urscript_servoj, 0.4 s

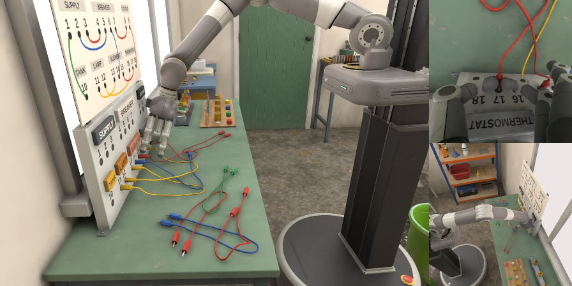R joints 25 61 28 81 -37 30 -87, 787 -51 56, 33 12 -94, -2 99 12, 4, tips 0 -16 159, 30 93 177, 0 11 161, -30 93 177. Torso joints 818. Camera 623 925 479, -5 -91 -41, -100 8 -4
servoj([0.4417, 1.0652, 0.4831, 1.4090, -0.6532, 0.5258, -1.5251])
rq_move(248)
set_thumb([0.000, -0.016, 0.159])
set_index([0.030, 0.093, 0.177])
set_middle([0.000, 0.011, 0.161])
set_ring([-0.030, 0.093, 0.177])
set_torso([0.818])

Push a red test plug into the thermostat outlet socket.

servoj([0.4392, 1.0757, 0.4851, 1.3881, -0.6547, 0.5373, -1.5340])
rq_move(255)
set_thumb([0.000, -0.006, 0.152])
set_index([0.030, 0.093, 0.176])
set_middle([0.000, -0.005, 0.151])
